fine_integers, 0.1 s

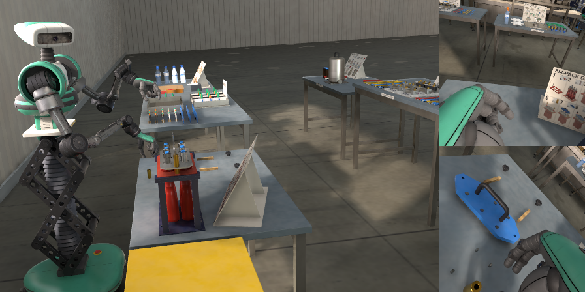R 430 16 130, 0 -1 -100, 97 26 0, 33, tips 15 23 125, 23 70 125, 6 70 125, -10 40 66, -21 39 60. L 478 -4 429, 21 -66 -72, -95 -30 0, 32, tips 15 -14 124, 15 -79 126, 6 -43 74, -10 -40 66, -21 -39 60. Base. Camera 532 -2212 799, 11 95 -28, 99 -13 -5
42965,1650,13042,19081,24839,-155,3254,1505,2275,12457,2339,7017,12525,608,7040,12512,-979,4014,6610,-2110,3948,5951,47834,-440,42864,20626,-15156,8357,3179,1503,-1449,12424,1510,-7918,12579,632,-4339,7403,-1013,-4022,6614,-2086,-3874,5976,0,0,0

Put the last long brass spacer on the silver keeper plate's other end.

43027,3020,10110,18987,24846,-43,3230,1429,2249,12458,2337,7021,12523,605,7044,12509,-985,4014,6560,-2084,3952,5957,47822,-453,42872,20615,-15157,8359,3154,1489,-1449,12419,1513,-7913,12581,630,-4416,7416,-1022,-3954,6606,-2050,-3873,5984,-17,23,1
